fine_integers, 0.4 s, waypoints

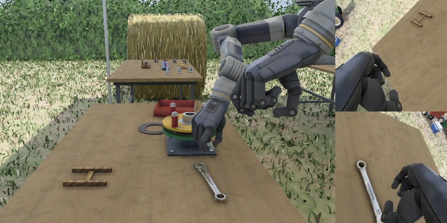R 463 56 93, 2 -6 -100, 68 73 -3, 14, tips 17 26 107, 17 68 108, 6 43 75, -10 40 66, -21 39 60. L 428 339 273, 0 -1 -100, -99 17 0, 17, tips 17 -24 106, 17 -69 108, 7 -44 74, -10 -40 66, -21 -39 59. Base. Camera 603 805 424, -3 -96 -28, -100 3 -1
46301,5636,9317,11295,28865,-668,1447,1677,2598,10669,1745,6751,10792,628,4340,7464,-970,4026,6635,-2139,3901,5985,42796,33927,27262,20197,-24037,98,1712,1717,-2430,10595,1697,-6911,10769,653,-4373,7420,-975,-3982,6600,-2100,-3870,5927,0,0,0

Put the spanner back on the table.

46929,5820,6233,18873,24372,897,1438,1680,2581,10675,1704,6756,10786,626,4343,7479,-974,4029,6645,-2059,3892,5912,42780,33987,27248,20198,-24032,100,1715,1728,-2435,10596,1686,-6903,10771,654,-4375,7431,-980,-3985,6600,-2074,-3861,5920,-6,-1,0
